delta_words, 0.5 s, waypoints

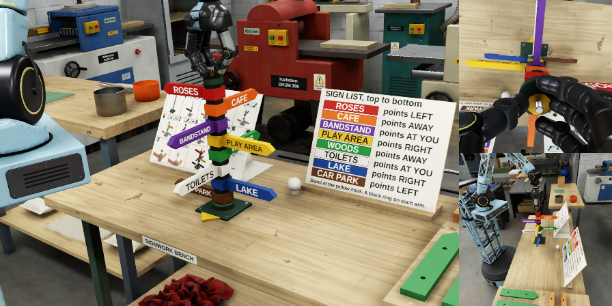R -64 294 1412, -3 100 2, -80 -3 60, 24, tips 0 -20 173, 30 10 173, 0 27 178, -30 11 173. Base. Camera 711, -3 36 93, 100 7 0

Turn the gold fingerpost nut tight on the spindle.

R left 4 up 1 away 1 cw 54 close 14t500517495i500499501m500479494r500499501 B500500500
